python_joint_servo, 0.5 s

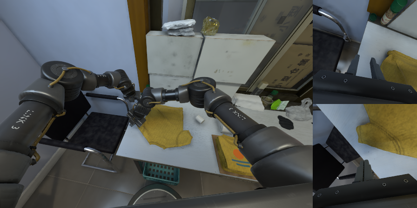R joints 82 -1 -106 78 -46 -6 26, 534 119 56, 11 44 -89, -61 -68 -41, 1. L joints 96 5 -127 63 -42 3 -34, 722 92 97, 39 -12 -91, -18 -98 6, 32. Torso joints 701. Base. Camera 131 -7 649, 70 -7 -71, -9 -100 0
right.servo_j([1.440, -0.020, -1.842, 1.362, -0.807, -0.097, 0.461])
right.gripper.move(0.001)
left.servo_j([1.673, 0.086, -2.214, 1.103, -0.732, 0.052, -0.594])
left.gripper.move(0.032)
torso.move(0.701)
base.move(0.000, 0.000, 0.000)

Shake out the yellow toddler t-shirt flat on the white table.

right.servo_j([1.439, 0.040, -1.833, 1.420, -0.813, -0.128, 0.485])
right.gripper.move(0.005)
left.servo_j([1.661, 0.039, -2.212, 1.050, -0.733, 0.077, -0.611])
base.move(0.000, 0.000, 0.015)
